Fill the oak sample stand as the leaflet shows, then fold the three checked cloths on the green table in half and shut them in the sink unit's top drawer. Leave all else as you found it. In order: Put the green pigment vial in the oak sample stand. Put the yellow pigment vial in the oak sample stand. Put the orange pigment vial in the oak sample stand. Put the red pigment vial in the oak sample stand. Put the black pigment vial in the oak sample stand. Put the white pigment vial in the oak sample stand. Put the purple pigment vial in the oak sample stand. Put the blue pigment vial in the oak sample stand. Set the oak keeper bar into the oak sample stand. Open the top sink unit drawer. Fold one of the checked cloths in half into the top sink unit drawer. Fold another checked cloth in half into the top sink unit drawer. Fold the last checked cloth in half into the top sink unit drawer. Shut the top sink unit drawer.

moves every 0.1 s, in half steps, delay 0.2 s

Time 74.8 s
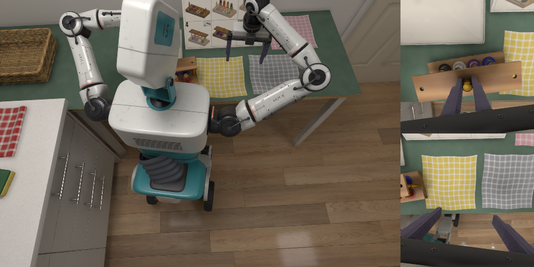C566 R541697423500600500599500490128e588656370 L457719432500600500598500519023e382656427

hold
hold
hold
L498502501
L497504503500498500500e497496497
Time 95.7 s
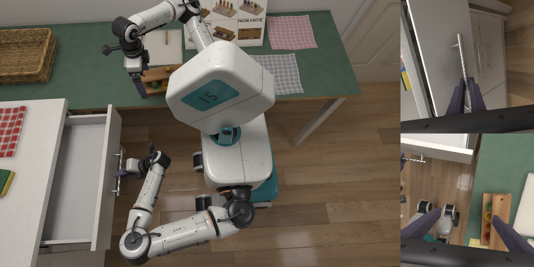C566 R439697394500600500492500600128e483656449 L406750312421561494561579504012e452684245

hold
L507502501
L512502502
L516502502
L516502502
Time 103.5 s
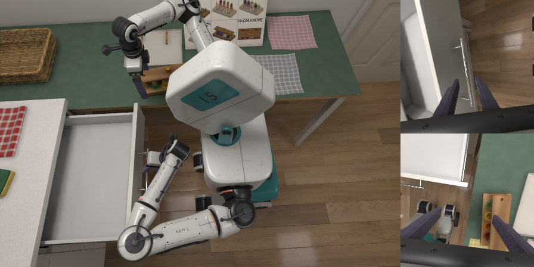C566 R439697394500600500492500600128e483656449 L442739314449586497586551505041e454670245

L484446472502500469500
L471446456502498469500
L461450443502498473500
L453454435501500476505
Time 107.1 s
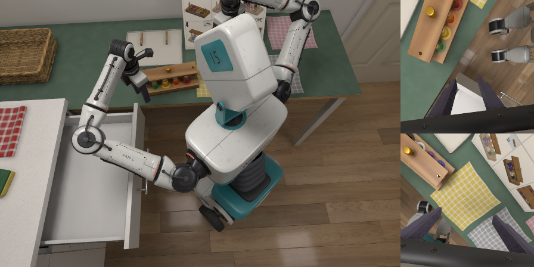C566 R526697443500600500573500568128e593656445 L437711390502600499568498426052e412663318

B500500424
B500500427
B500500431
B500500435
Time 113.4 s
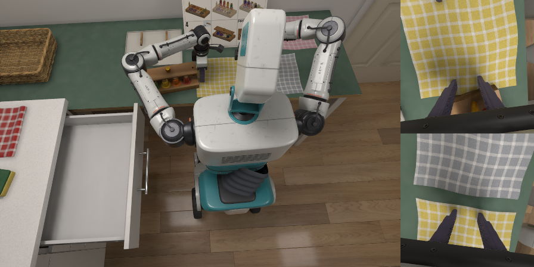C566 R545748442500600500504500400052e607651412 L496748440500600500503499400052e432680401

R500504500 L500506500500500500500
hold
hold
hold
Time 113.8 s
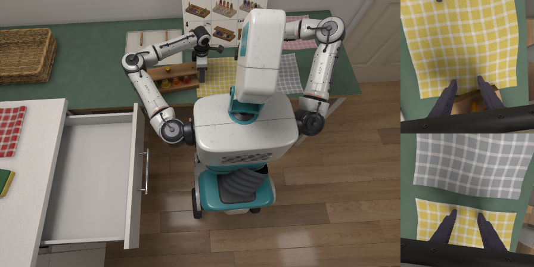C566 R545748442500600500504500400052e607651412 L496748440500600500503500400052e432680401

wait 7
R500506500
L500508500
hold
hold
hold
R500506500500500500495 L500508500500500500495
hold
R500506500500500500495
hold
hold
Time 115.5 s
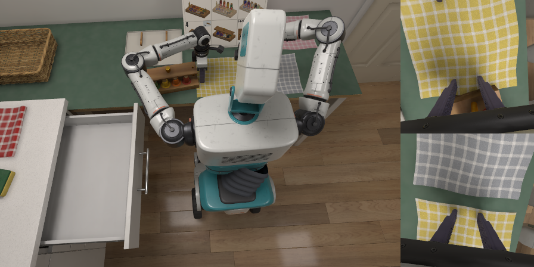C566 R545748442501600500504500400048e607651412 L496748440500600500503500400052e432680401

hold
R501506502500500500494 L500508500500500500494
hold
R501506502501500502494 L500506500500500500494
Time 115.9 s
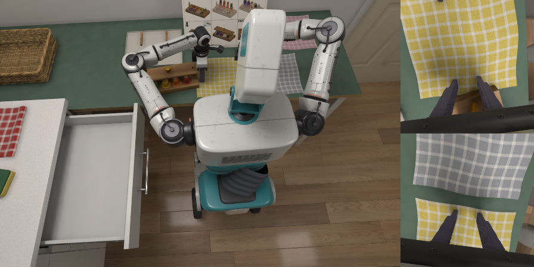C566 R545748442501600500504500400042e607651412 L496748440500600500503500400042e432680401

L500508500
R501506502500500500494 L499508503500500500494
hold
R501506502500500500495 L499508503500500500494
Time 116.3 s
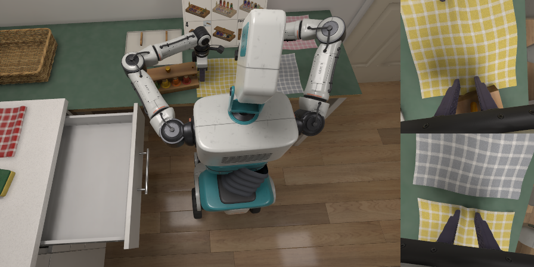C566 R545748442500600500504500400031e607651412 L496748440500600500503500400031e432680401

hold
R501506502500500500494 L500510500500500500495
hold
R501506502500500500494 L500508500500500500493
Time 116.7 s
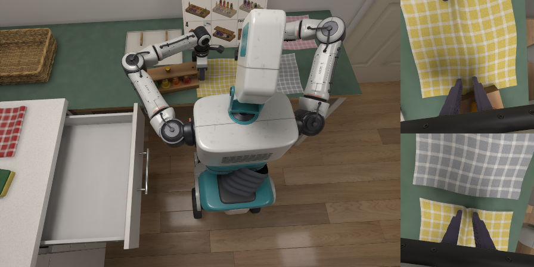C566 R545748442500600500504500400021e607651412 L496748440500600500503500400022e432680401

hold
R501506502500500500494 L500508504499500498494
hold
R501506502500500500497 L500508504500500500496
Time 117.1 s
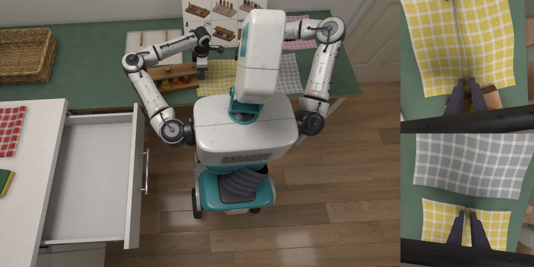C566 R545748442500600500504500400010e607651412 L496748440500600500503500400012e432680401

hold
R501506502500500500495
hold
hold
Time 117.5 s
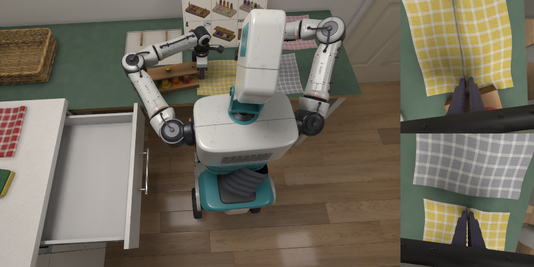C566 R545748442500600500504500400002e607651412 L496748440500600499503499400009e432680401

hold
hold
L502510504
hold
hold
L500508504
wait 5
L502510504
hold
hold
R501508502 L500508504
hold
R501506502
hold
hold
hold
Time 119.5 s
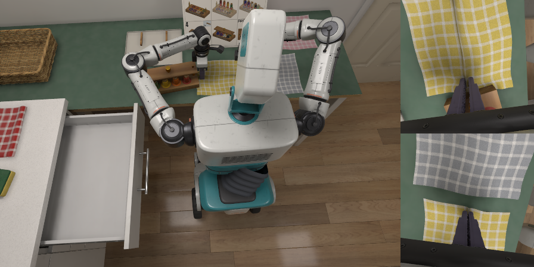C566 R545748442500600500504500400002e607651412 L496748440500600499503499400009e432680401

hold
hold
L501510502
hold
hold
L500508504
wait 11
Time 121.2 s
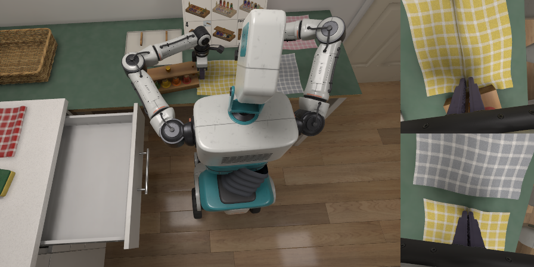C566 R545748442500600500504500400002e607651412 L496748440500600499503499400009e432680401

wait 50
L499506503
hold
hold
hold
hold
hold
hold
L501502502
hold
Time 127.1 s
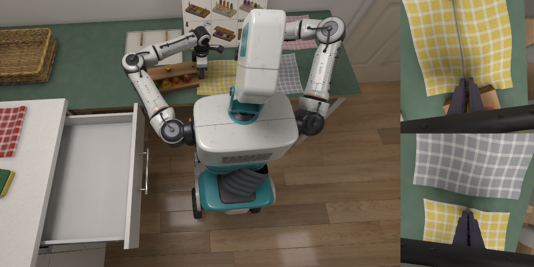C566 R545748442500600500504500400002e607651412 L496748440500600500503500400008e432680401

L501502502
hold
L500500500
hold
hold
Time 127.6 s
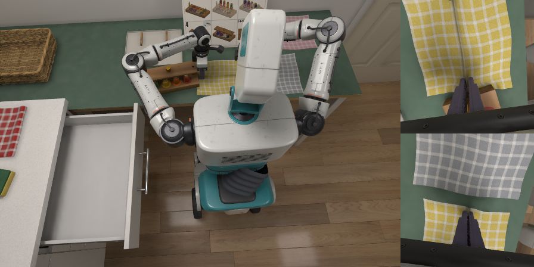C566 R545748442500600500504500400002e607651412 L496748440500600500503500400008e432680401

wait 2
L499502503500500500503
hold
L501502502500500500495
hold
L498502501500500500495
L498502501500500500495
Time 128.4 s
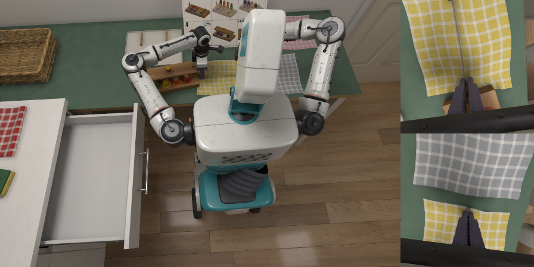C566 R545748442500600500504500400002e607651412 L496748440500600500503500400010e432680401

L501502502500500500495
hold
hold
hold
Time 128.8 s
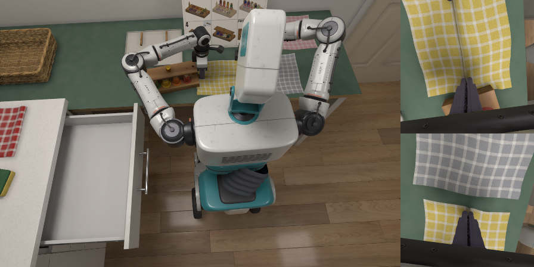C566 R545748442500600500504500400002e607651412 L497748440500600499503499400003e432680401

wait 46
L498502501500500500504
L498502501500500500495
hold
hold
hold
hold
hold
hold
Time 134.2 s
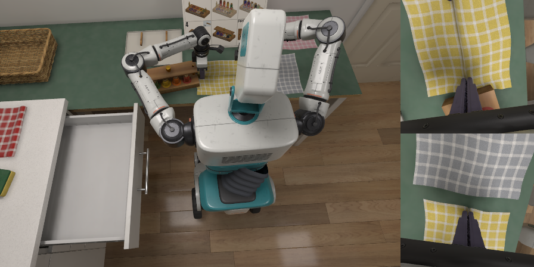C566 R545748442500600500504500400002e607651412 L497748439500600499504499400002e432680401

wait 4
R504504500 L502502504
R506500498 L503500503
R511496495 L509496501
R514490496 L513490499
R516486496 L514486496
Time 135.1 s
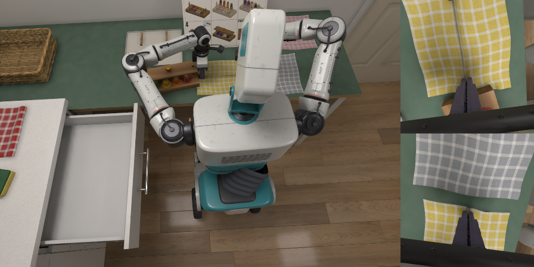C566 R545748441500600500504500400002e609650411 L497748439500600499504499400002e432680402

R515486494 L513482495502500499500
R513484495 L511482495
R511484495 L509480496
R509484496 L507480497
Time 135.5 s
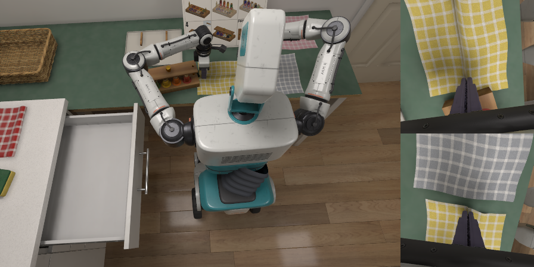C566 R548745440499600500504500400002e611649410 L499745438500600500504500400002e433679402

R507484495 L505482496
R507482495 L504484494
R507482495 L504484494
R505484496 L503482497
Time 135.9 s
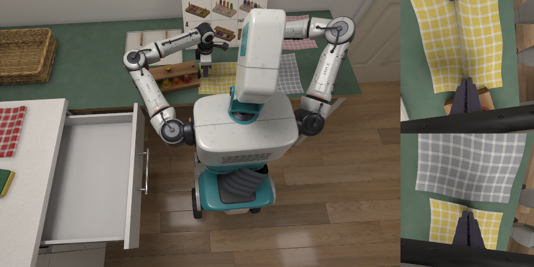C566 R549741439500600500504500400002e613647408 L501741438501600500504500400002e434677402

R505484496 L504482498
R507482497 L504482498
R507482497 L505482496
R507484495 L505482496
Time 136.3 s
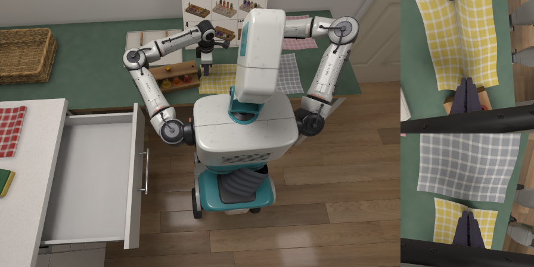C566 R550737438500600500504500400002e615646406 L502737437500600500504500400002e435675402

R505486496 L503484497
R504488498 L502488499
R504492498 L502492499
hold
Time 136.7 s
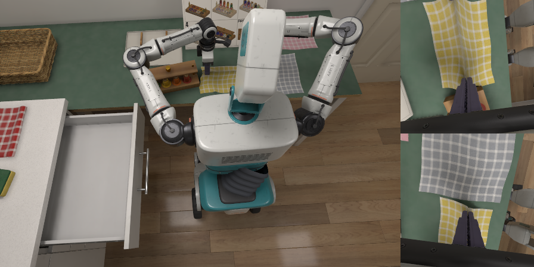C566 R551734437500600500504500400002e616645405 L503734436501600500504500400002e436674402

hold
hold
hold
hold
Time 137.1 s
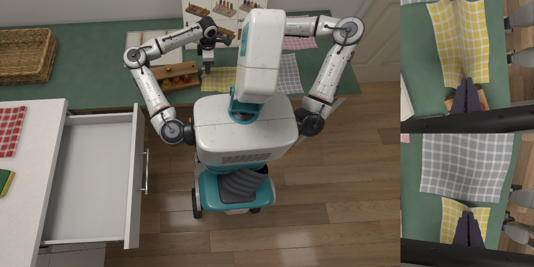C566 R552733437500600500504500400002e617645405 L503733436501600500504500400002e436673402

R500496500 L498496501
R500488500 L498488501
R500478500 L499478498
R502470499e500486489 L499470498e505480496
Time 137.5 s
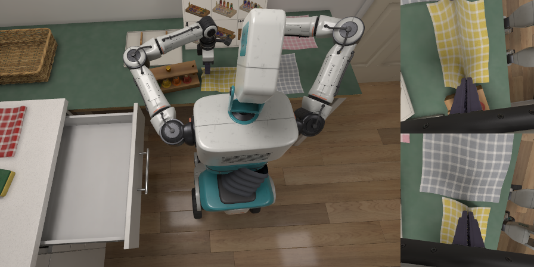C566 R551732437500600500504500400002e617644404 L503732436501600500504500400002e436673402

R503462501e499484487 L500462500e507476495
R501458502e499486487 L500458500e507478497
R500458500 L498456501e507480497
R502456499 L498456501e507480497
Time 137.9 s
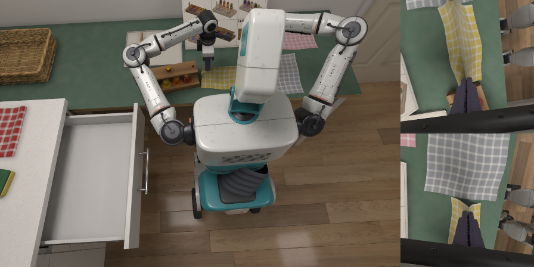C566 R552724437500600500504500400002e617641402 L503724436501600500504500400002e437668401

R502456499 L500456500e509478496
R500456500 L500456500
R500456500 L498456501
R500456500 L498456501
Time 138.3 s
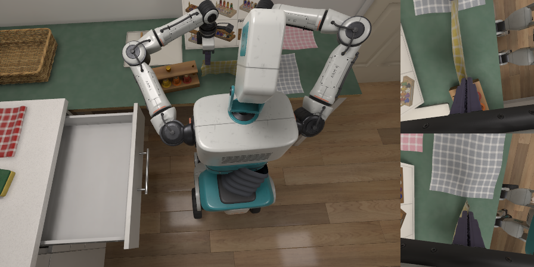C566 R552714437500600500504500400002e617639399 L503714436501600500504500400002e439664400

R502456499 L499456498e511468491
R503456501 L499456498e511458485
R501456502 L500456500e512464486
R500458500 L498458501e514466486
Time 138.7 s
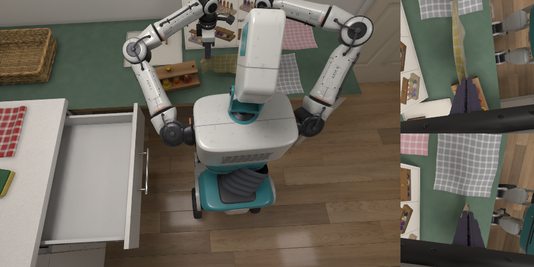C566 R552704437500600500504500400002e616637397 L503704435501600500503500400002e441657398

R500458500 L498456501e515464483
R502456499 L500456500e514468486
R502460499 L500460500e514470486
R500468500 L498468501e513470484
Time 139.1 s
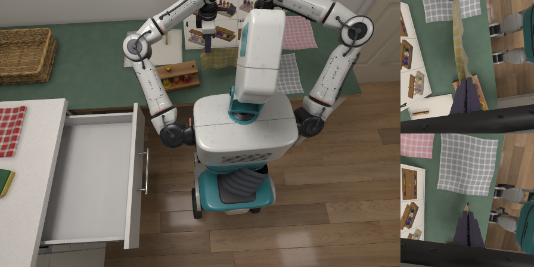C566 R552694437500600500504500400002e614634396 L503694436501600500503500400002e444650395

R501478502 L498478501e509480490
R501486502 L500486500e505492496
Le504498498
hold
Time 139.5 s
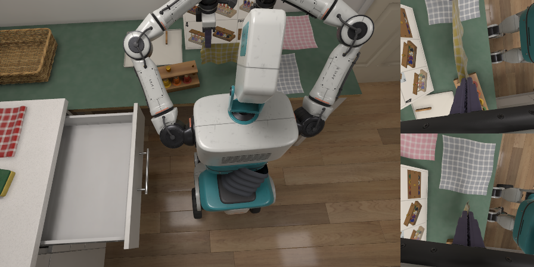C566 R552688437500600500504500400002e613633395 L503689436501600500504500400002e446645393

L498500501
hold
hold
R502500499
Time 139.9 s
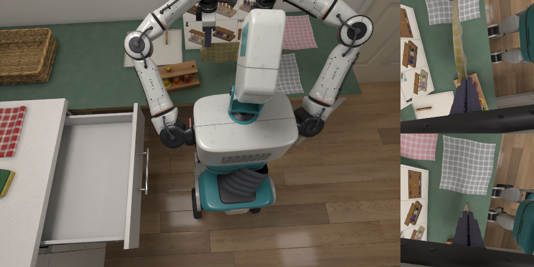C566 R551688437500600500504500400002e612633395 L503688436500600500504500400002e446645393

hold
hold
hold
hold
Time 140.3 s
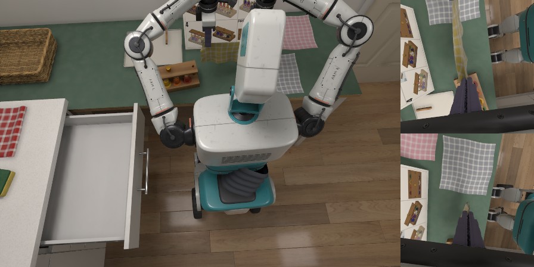C566 R552688437500600500504500400002e613633395 L503688436501600500504500400002e446645393

hold
hold
hold
hold
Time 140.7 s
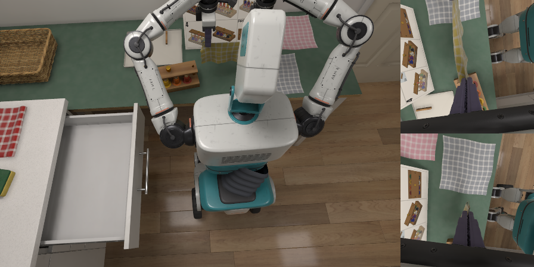C566 R552688437500600500504500400002e613633395 L503688436501600500504500400002e446645393

hold
B500500503
B500500508
B500500515
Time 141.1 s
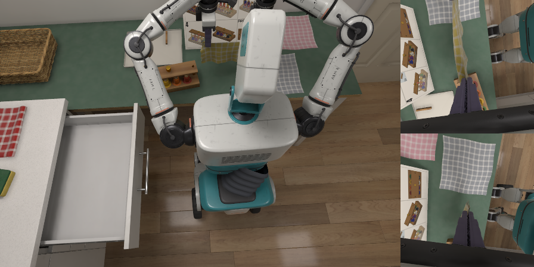C566 R551688437500600500504500400002e612633395 L503688436501600500504500400002e446645392

B500500522
R500500500 L497500499 B500500529
B500500535
B500500541
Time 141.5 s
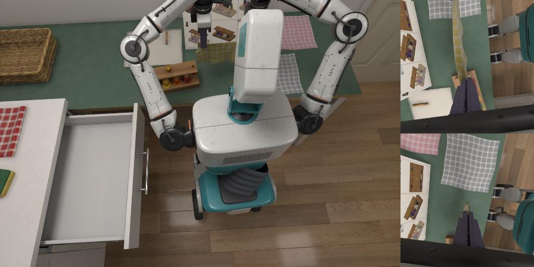C566 R544688438500600500511500401002e608633400 L496688433501600500510500401002e442645386

R500500500 B500500547
B500500552
L497500499 B500500557
R500500500 B500500562
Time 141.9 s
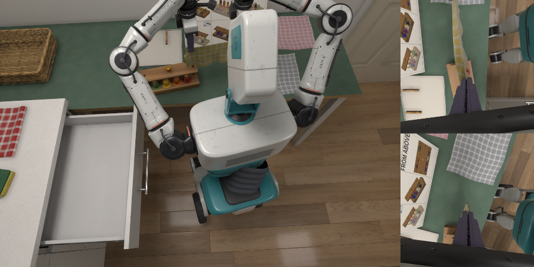C566 R531688439500600500523500403002e600633407 L483688428501600500522500403002e436645377

B500500566
B500500570
R500500500 B500500574
B500500576
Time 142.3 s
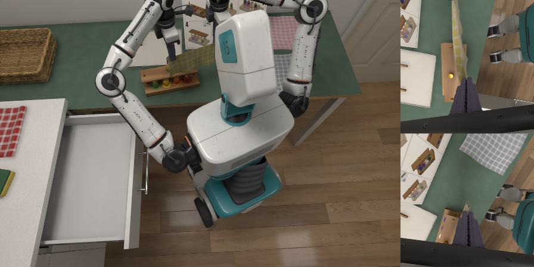C566 R506688435500600500544500410002e579633421 L462688414501600500544500410002e428645351

B500500578
R500500500 B500500580
L499500498 B500500581
B500500582
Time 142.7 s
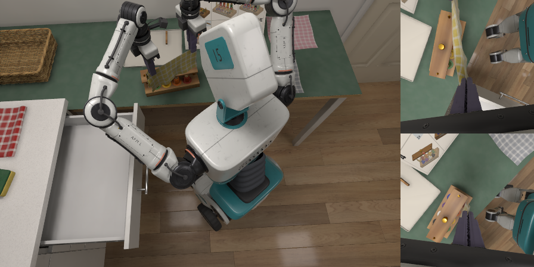C566 R481688425500600500564500424002e555633430 L444688394501600500564500423002e425645325

B500500582
B500500581
B500500579
B500500578
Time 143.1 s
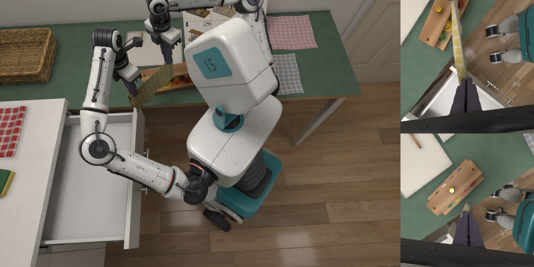C566 R458688409500600500582500442002e529633432 L430688369501600501582500442002e430645298

B500500576
B500500573
B500500569
B500500565
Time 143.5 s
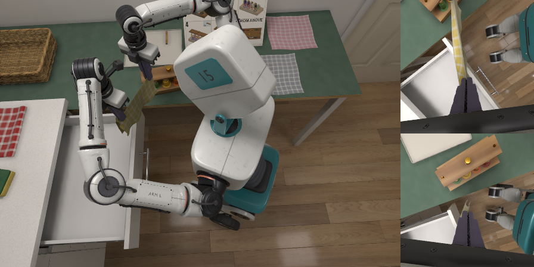C566 R441688389500600500593500463002e505633428 L424688344500600501593500463002e440645274

B500500561
B500500557
B500500552
R501500502 B500500546
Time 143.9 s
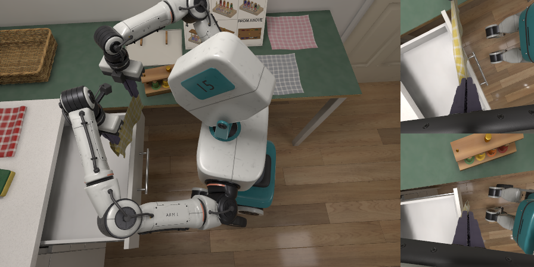C566 R433688372500600500598500480002e490633422 L423688324500600501598500480002e450645261

L498500501 B500500540
B500500533
L500500500 B500500527
R501500502 B500500521
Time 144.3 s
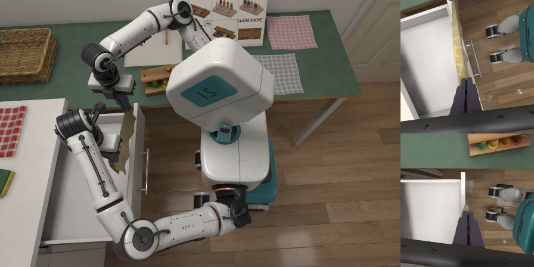C566 R428688358500600500600500494002e477633415 L424688309500600501600500494002e461645249

B500500514
L501500502 B500500507
B504500502
B515500500
